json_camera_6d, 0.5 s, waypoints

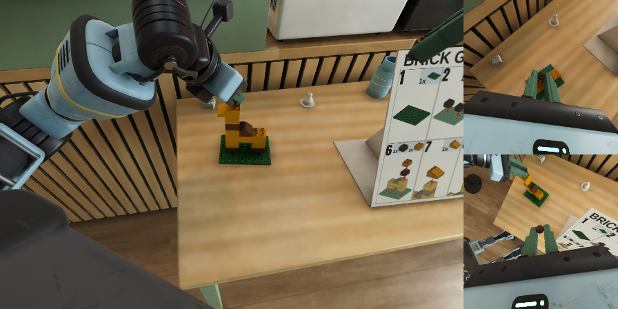R 219 -121 247, -38 31 87, 66 -57 49, 14. L 7 -123 458, 42 11 90, 68 62 -39, 14. Base. Camera 436, 0 -65 -76
{"right": {"position": [0.219, -0.121, 0.247], "rotation": [-0.653, -0.757, -0.010, 0.657, -0.573, 0.490], "gripper": 0.014}, "left": {"position": [0.007, -0.123, 0.458], "rotation": [0.604, -0.775, -0.184, 0.677, 0.622, -0.394], "gripper": 0.014}, "base": [0.000, 0.000, 0.000]}

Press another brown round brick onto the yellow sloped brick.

{"right": {"position": [0.219, -0.121, 0.247], "rotation": [-0.653, -0.757, -0.010, 0.657, -0.573, 0.490], "gripper": 0.000}, "left": {"position": [0.007, -0.123, 0.465], "rotation": [0.571, -0.818, -0.065, 0.682, 0.517, -0.518], "gripper": 0.000}, "base": [0.000, 0.000, 0.000]}
